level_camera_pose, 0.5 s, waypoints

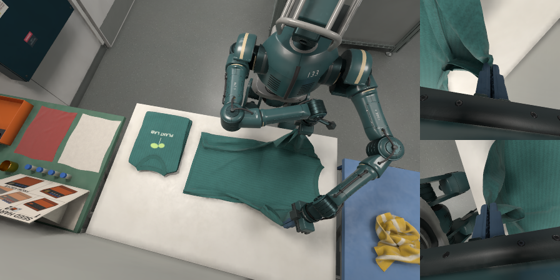R 362 874 373, 10 99 6, -22 8 -97, 3. L 267 945 -31, -43 84 -32, -6 -38 -92, 3. Base. Camera 1886, -6 93 35, 100 6 0
R591719343510599506478508403003 L567736242457584468494462408003 B500500500

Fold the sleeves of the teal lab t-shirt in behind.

R591727351512597521479523405001 L567736242457584468494462408000
